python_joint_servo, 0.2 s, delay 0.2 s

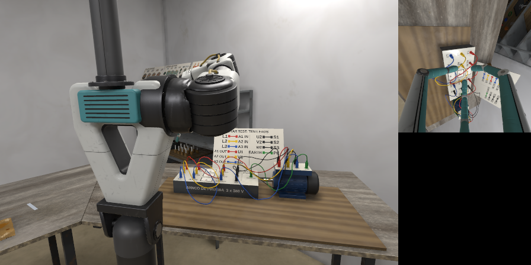R joints 105 -1 -106 97 78 -89 127, 594 125 1181, 45 -22 -87, 75 -43 50, 39, tips 0 -26 199, 22 13 199, -22 13 199. Torso joints 523. Base. Camera -462 -307 1461, 94 26 -21, 26 -97 -3
arm.servo_j([1.833, -0.016, -1.844, 1.694, 1.361, -1.559, 2.221])
arm.gripper.move(0.039)
arm.move_thumb(0.000, -0.026, 0.199)
arm.move_index(0.022, 0.013, 0.199)
arm.move_middle(-0.022, 0.013, 0.199)
torso.move(0.523)
base.move(0.000, 0.000, 0.000)

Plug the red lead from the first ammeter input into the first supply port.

arm.servo_j([1.842, -0.015, -1.837, 1.703, 1.377, -1.569, 2.227])
arm.move_thumb(0.000, -0.025, 0.199)
arm.move_middle(-0.022, 0.012, 0.199)
